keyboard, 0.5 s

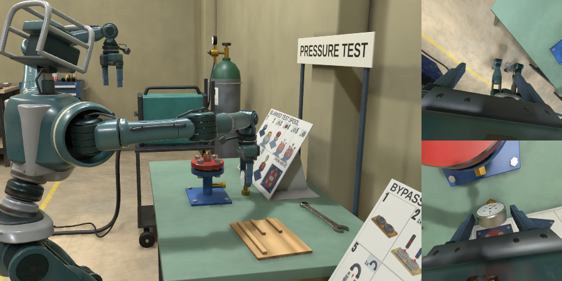R 127 430 1417, 0 100 1, -17 -1 99, 79. L -404 121 1711, 0 100 0, 65 0 -76, 110. Base. Camera 499, 0 21 98, 100 0 0

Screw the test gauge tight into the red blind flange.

R> f8
